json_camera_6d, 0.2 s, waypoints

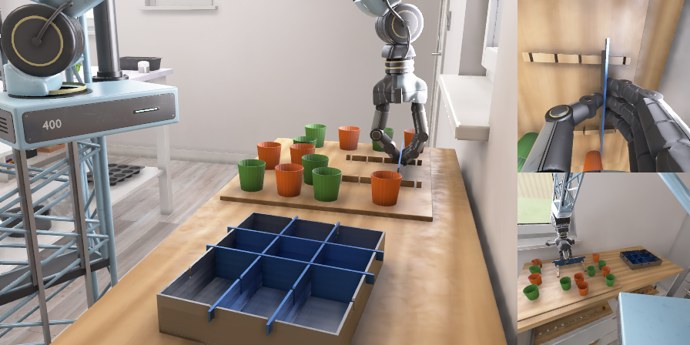R 318 -45 1177, 9 96 27, 95 0 -31, 0, tips 0 -11 175, 30 8 177, 0 9 177, -30 9 177. Camera 356, 0 -96 -29
{"arm": {"position": [0.318, -0.045, 1.177], "rotation": [0.293, -0.284, 0.913, 0.952, -0.003, -0.307], "gripper": 0.000, "thumb": [0.000, -0.011, 0.175], "index": [0.030, 0.008, 0.177], "middle": [0.000, 0.009, 0.177], "ring": [-0.030, 0.009, 0.177]}}

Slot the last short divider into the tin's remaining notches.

{"arm": {"position": [0.316, -0.087, 1.162], "rotation": [0.283, -0.280, 0.917, 0.955, -0.010, -0.298], "gripper": 0.000, "thumb": [0.000, 0.015, 0.160], "index": [0.030, -0.005, 0.171], "middle": [0.000, -0.004, 0.171], "ring": [-0.030, -0.004, 0.171]}}
